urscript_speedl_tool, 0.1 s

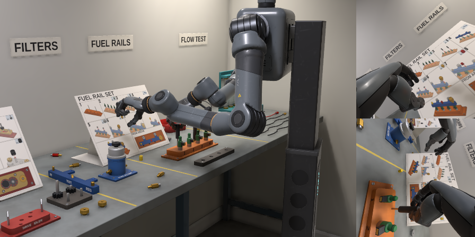R -2 421 1792, -8 86 51, -99 0 -14, 11, tips 17 31 123, 24 58 125, 6 58 124, -14 43 56. L -205 360 1657, -52 79 34, 65 62 -44, 40, tips 17 -18 124, 26 -75 124, 6 -75 124, -13 -40 66. Base. Camera 544, 0 21 98, 100 0 0

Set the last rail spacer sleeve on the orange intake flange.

speedl(in_tool([0.049, -0.006, 0.092, 0.00, 0.00, 0.00]), a=5) # right
rq_move(255) # right
set_thumb([0.000, 0.000, 0.000]) # right
set_index([0.000, 0.000, 0.000]) # right
set_middle([0.000, 0.000, 0.000]) # right
set_ring([0.000, 0.000, 0.000]) # right
speedl(in_tool([0.000, 0.000, 0.000, 0.00, 0.00, 0.00]), a=5) # left
rq_move(147) # left
set_thumb([0.000, 0.000, 0.000]) # left
set_index([0.000, 0.000, 0.000]) # left
set_middle([0.000, 0.000, 0.000]) # left
set_ring([0.000, 0.000, 0.000]) # left
set_base([0.000, 0.000, 0.00])
